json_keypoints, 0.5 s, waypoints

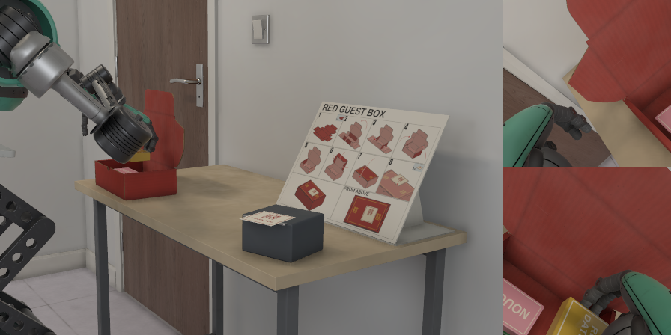R 433 32 865, 1 0 -100, 100 -7 1, 50, tips 15 12 124, 24 76 125, 7 77 125, -10 42 56, -22 42 51. L 441 275 894, 1 -1 -100, -98 18 -1, 79, tips 15 0 124, 24 -94 125, 7 -94 125, -10 -40 66, -21 -39 59. Base. Camera -339 -1567 1146, 58 80 -18, 81 -58 1
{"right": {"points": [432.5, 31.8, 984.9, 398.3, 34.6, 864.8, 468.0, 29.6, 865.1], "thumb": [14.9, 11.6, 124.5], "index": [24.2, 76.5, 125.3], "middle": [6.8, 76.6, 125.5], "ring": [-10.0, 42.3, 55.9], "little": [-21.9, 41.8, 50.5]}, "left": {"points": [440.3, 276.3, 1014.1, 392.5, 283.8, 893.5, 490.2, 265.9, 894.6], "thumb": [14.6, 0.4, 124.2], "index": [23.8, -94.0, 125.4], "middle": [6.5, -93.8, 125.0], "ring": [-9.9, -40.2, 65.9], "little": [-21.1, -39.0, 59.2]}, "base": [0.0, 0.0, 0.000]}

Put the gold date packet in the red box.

{"right": {"points": [439.9, 29.1, 919.0, 412.5, 30.4, 798.9, 468.5, 26.8, 799.2], "thumb": [16.2, 24.4, 123.4], "index": [23.6, 70.6, 125.2], "middle": [6.5, 71.4, 124.3], "ring": [-9.5, 41.1, 57.2], "little": [-21.4, 41.4, 50.7]}, "left": {"points": [440.5, 275.8, 1014.4, 392.7, 283.3, 893.9, 490.5, 265.4, 895.0], "thumb": [14.7, 0.3, 124.2], "index": [23.8, -94.2, 125.3], "middle": [6.5, -94.0, 125.0], "ring": [-10.0, -40.0, 65.3], "little": [-20.7, -39.0, 59.2]}, "base": [-0.1, 0.2, 0.000]}
